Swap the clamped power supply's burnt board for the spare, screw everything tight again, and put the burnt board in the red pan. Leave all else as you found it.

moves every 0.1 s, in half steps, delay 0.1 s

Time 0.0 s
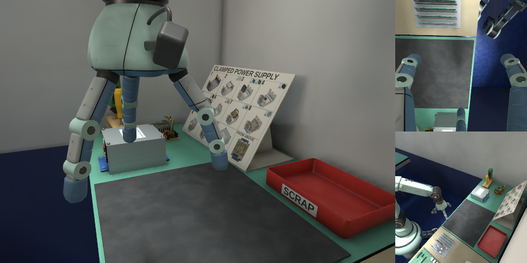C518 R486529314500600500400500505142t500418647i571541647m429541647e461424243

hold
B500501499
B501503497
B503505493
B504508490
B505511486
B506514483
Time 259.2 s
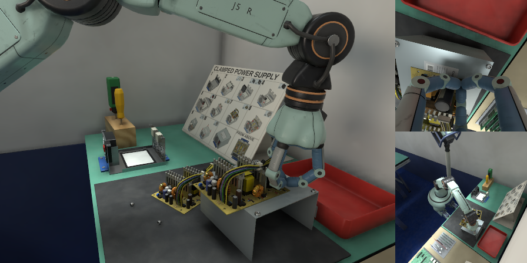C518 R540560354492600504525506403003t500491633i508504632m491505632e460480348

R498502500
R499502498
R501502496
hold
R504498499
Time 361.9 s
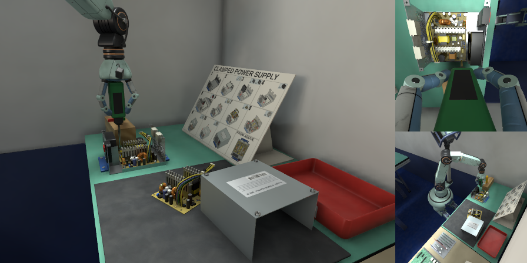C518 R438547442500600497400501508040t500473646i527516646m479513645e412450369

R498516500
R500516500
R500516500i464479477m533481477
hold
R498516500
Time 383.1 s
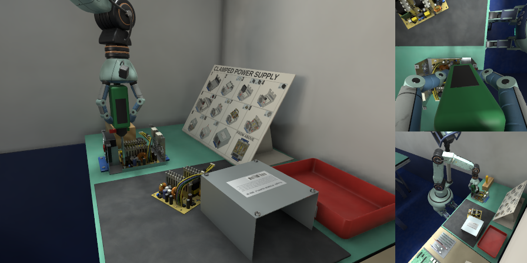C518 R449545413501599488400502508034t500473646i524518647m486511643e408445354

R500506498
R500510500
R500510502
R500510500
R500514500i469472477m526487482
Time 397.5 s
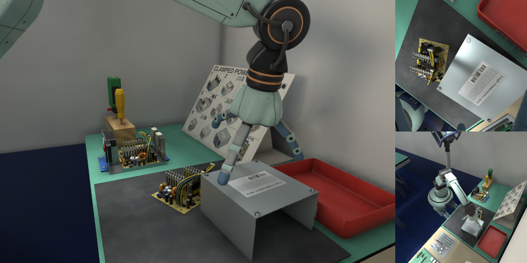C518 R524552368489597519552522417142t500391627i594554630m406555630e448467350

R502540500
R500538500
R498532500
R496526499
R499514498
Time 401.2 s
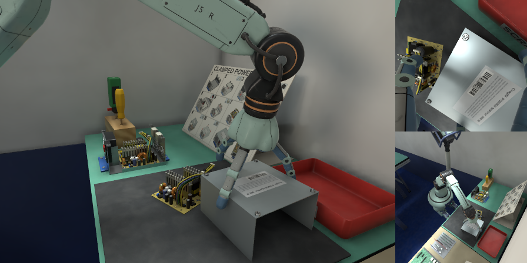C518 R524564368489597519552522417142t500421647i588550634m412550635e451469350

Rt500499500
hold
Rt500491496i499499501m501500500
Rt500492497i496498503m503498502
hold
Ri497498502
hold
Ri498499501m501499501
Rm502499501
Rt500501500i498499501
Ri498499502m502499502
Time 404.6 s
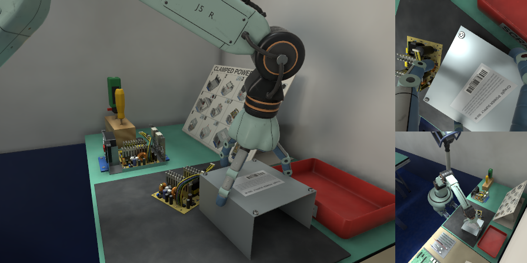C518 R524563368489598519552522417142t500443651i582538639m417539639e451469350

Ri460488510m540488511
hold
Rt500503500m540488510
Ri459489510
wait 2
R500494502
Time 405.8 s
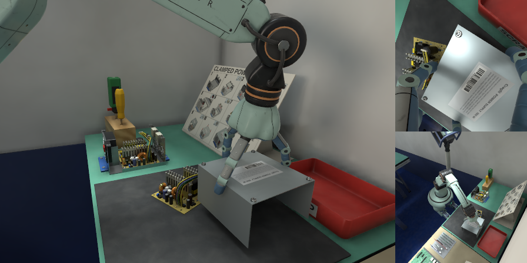C518 R524557368488597519552523417139t500447651i581535640m417536639e449468350

R500440500
R500442502
R497442503500498500500
R490446508500494500500
R470462522500484500500
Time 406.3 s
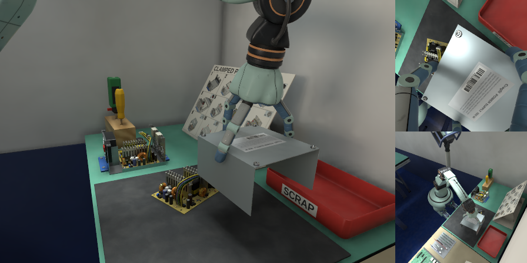C518 R523541368488597519552523418139t500447651i581535640m417536639e446465350

R452480536500476500500
R442490544500470498500
R435498548500464498500m542491510
R433500550500464498500
R433500550500464498500
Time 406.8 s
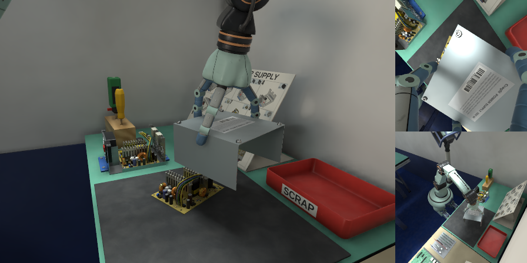C518 R508538379485598516573522435139t500447651i581535640m417536639e436458353

R433500550502464500500
R433500550502464500500m542492510
R433500550502464500500
R430500551502462499500
R433500550502464499500i460491509
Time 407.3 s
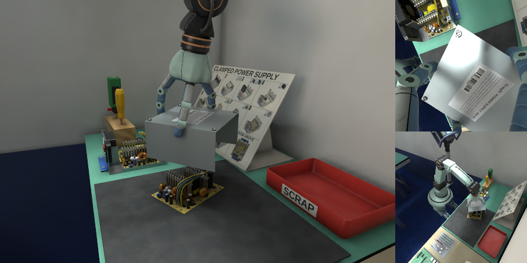C518 R490539393481597512591522464139t500447651i581535640m417536639e425452356

R432500552502464500500
R433500550502464500500
R433500550502464500500
R433500550502464500500
R435500550502464500500
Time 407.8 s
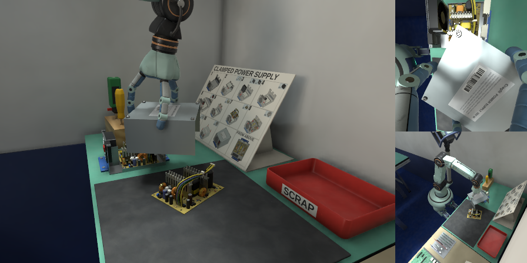C518 R470539407478597506598522498139t500447651i581535640m417536639e417449357

R435500550502464500500
R433500550504464501500
R433500550504466501500
R436500546504468501500m543492510
R448500539502472500500
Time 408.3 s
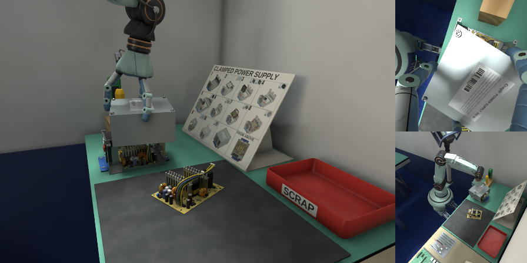C518 R452540420478597500592521532139t500447651i581535640m417536639e413448359

R463500526502480500500
R482498514502490500500i460492509
R495498505
hold
hold
R500502498
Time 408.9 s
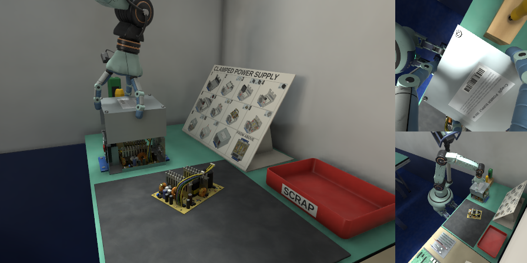C518 R445540425477597498587521544139t500447651i581535640m417536639e413448360

R500506498502500500500
R500510500
R501510502500500500500
R499508504
R497504503499500498500
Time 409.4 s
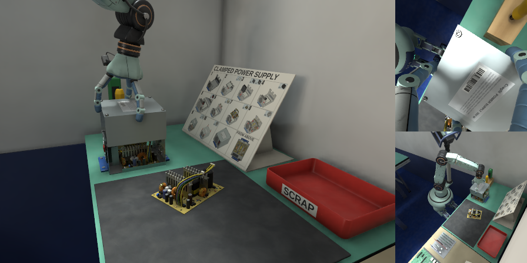C518 R445542425477597498587522544139t500447651i581535640m417536639e413448361

R497504505495500497500
R496504507493500496500
R498504508493500496500
R499504506493500496500
R497502503
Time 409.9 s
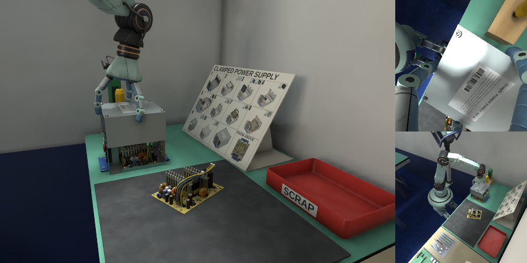C518 R444544427479598493588522543139t500447651i581535640m417536639e414449364

R498500501
hold
Rm544492510
Ri460493509
R501502502499498498500
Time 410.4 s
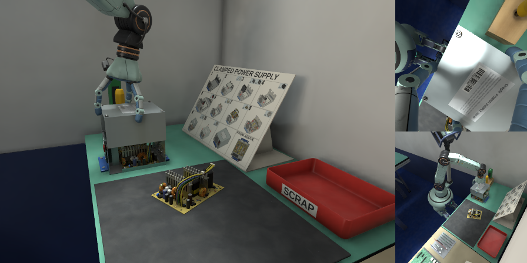C518 R444545427480598491588522542139t500447651i581535640m417536639e415450365

R501508502495498497500
R500512502
R500514500
R500516498
R500518500t499504500
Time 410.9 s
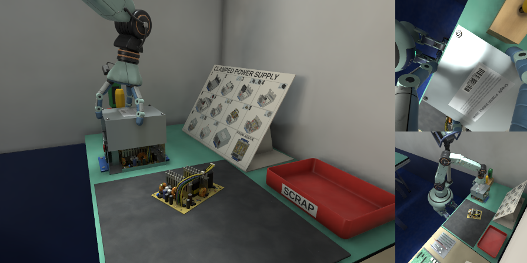C518 R444548427481598488588522542139t500447651i581535640m417537639e415451367

R500520500
R500518500
R500510500
hold
hold
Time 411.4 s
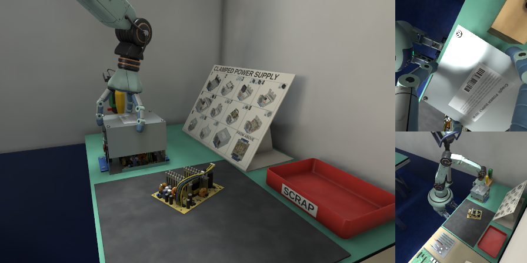C518 R444552427481598489588522542139t500447651i581535640m417537639e416452368

R500504500504500501500
R499510498t499504500
R499514498504500501500
R500518500t499504500
R500522500
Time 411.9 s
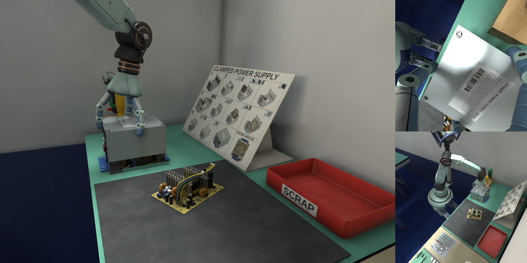C518 R444554427480598491588522542139t500447651i581535640m417537639e417452368

R500524500t499504500i459493509
R500522500500500498500
R500516500t499504500
R498510500t499504500
R500506500t499504500
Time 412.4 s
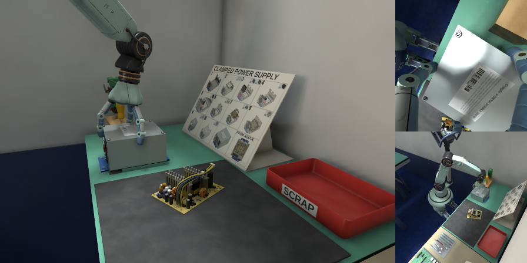C518 R444561427481598491588521542139t500447651i581535640m417537639e418453370

Rt499504500
R500498500t499504500
Rt499504500
Rt499504500
Rt499504500m545491510
R500500500t499504500
Rt499503500
R500500500t499503500
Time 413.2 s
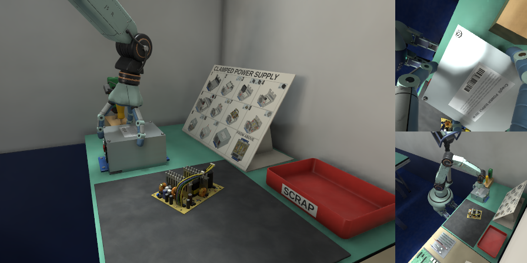C518 R444562427481598491588521542139t500447651i581535640m417536639e419453370

R500502500t499504500
Rt499504500
Rt499504500
Rt499504500
Rt499504500
Rt499504500i459494509
Rt499504500
R502502500t499504500
R502504500t499504500
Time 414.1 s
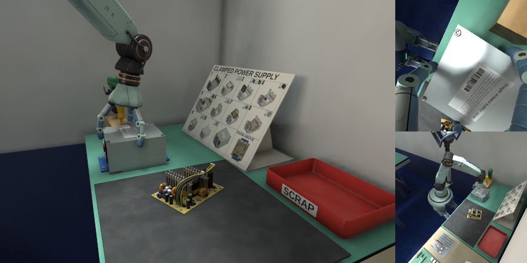C518 R444562427480598491588522542139t500447651i581535640m417536639e419453371

R500504500t499504500
R500504500t499504500
R501504502t499504500
R501502502t499504500
R502502500t499504500
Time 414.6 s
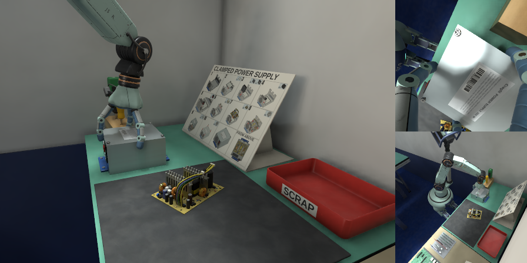C518 R444564427481598491588521542139t500446651i581535640m417536639e419454371

Rt499504500
Rt499504500
Rt499504500
Rt499504500
R502504500t499503500i470490509m534489510
Rt500501500i490498504m511497505
R500502500500500502500t500499500i501501499m499501499
Rt500497501i502503498m498503498
Rt500495502i504504498m496504498
Rt500464489i513513492m489514492
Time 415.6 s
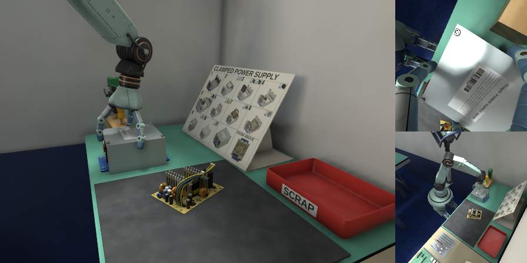C518 R444564427480598491588522542142t500444651i584535638m414537638e419454371

Rt500454479i513519489m487516489
Rt500459478i508515492m492514492
Rt500477484i501508496m499507496
Rm502503500
Rt500496496i499501500
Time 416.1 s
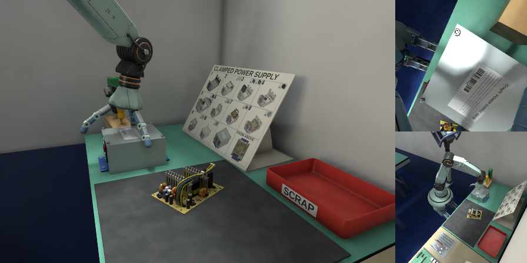C518 R444564427480598491588522542142t500396631i597554628m403554628e419454371

Rt500498498
hold
hold
R500458500t500513511i488493509m512493509
R501414502t500512511
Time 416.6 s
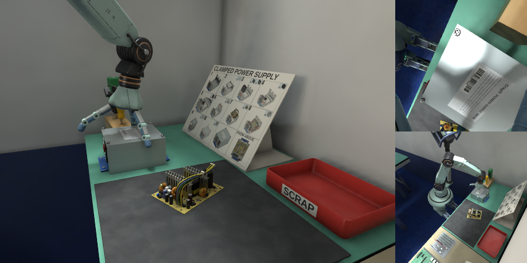C518 R444563427480598491588522542142t500392627i595555629m405555629e419454371

R500400502502490500500t500511509i489494508m511494508
R501402506504478501500t500513509i492496506m508496506
R502410511508458500500t500513508i488493508m512493508
R501418515512442501500t500512507i489494508m511494508
R500428518514432501500t500510504i489494506m511494506
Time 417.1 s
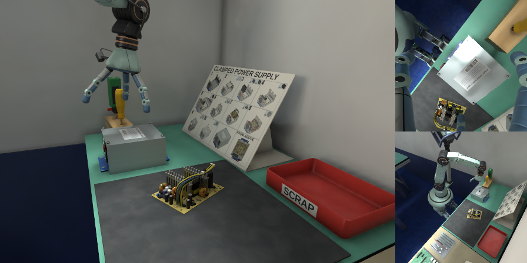C518 R444536429483598492575518563142t500413644i578545642m422545642e413449363

R499434522514428501500t500507502i491494503m510494503
R495448530512428501500t500505501i490494502m510494502
R489460538513428499500t500504500i488493500m511493500
R485474546513432499500t500505500i489494500m510494500
R481484547510436500500t500509500i490494500m510494500
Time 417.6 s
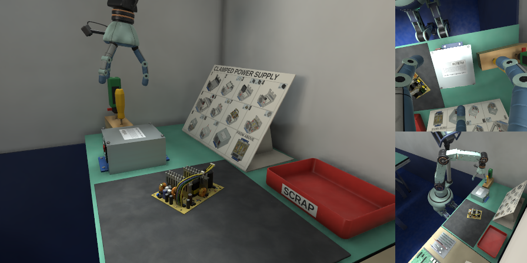C518 R443521437487599495517508598130t500423647i561535647m439535647e411448364

R477494552508440500500t500510500i489494500m510494500
R476498556509440498500t500509500i489494500m511494500
R476500556509440498500t500508500i490494500m510494500
R477498554509440498500t500508500i490494500m510494500
R476500556507440497500t500509500i490494500m510494500
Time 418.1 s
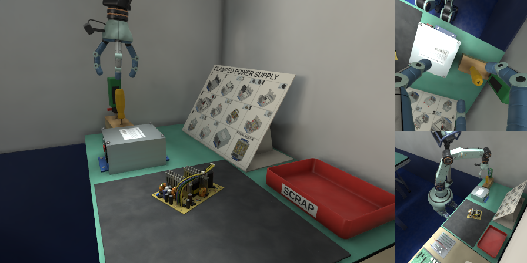C518 R437520452491600496460500591097t500437647i546527647m453527647e412452372

R474500556507442497500t500509500i496498500m504498500
R474500556507440497500t500510500i496498500m504498500
R474498556507440497500t500510500m503499500
R477500554507442497500t500509500
R477500554505440497500t500502499i494496499m506496499
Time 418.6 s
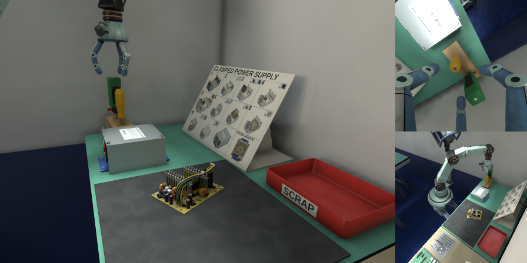C518 R430519467496600498416498555076t500451647i539522647m461522647e411457384

R477500554505442497500t500511498i482489496m518489496
R477500552505444497500t500504499i496497499m504497499
R480500540503454497500t500502501i504503501m496503501
R487500528503468497500m490506502
R494500515502484499500t500498501
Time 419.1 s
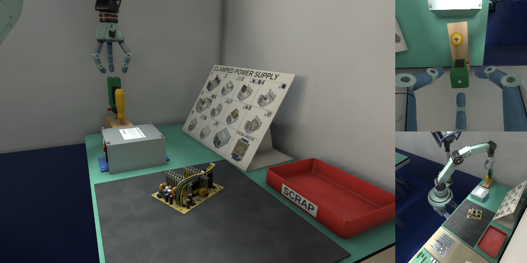C518 R424519481500600499400500507063t500458646i533519646m467519646e409464395

hold
R500500500500500500500
R500500500
hold
R500502502t500505500i496497500m504498500
R498514508
R497530514500502500500t500505500i496497500m504497500
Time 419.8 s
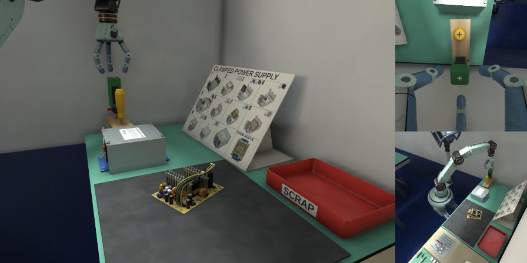C518 R423519482500600500400500503069t500457647i536521647m463521647e408465397

R497544514t500504499i496497499m504497499
R500552508t500510498i488493497m512493497
R501558504t500501500i499500500m501500500
R500560502
R498562500t500495501i506503502
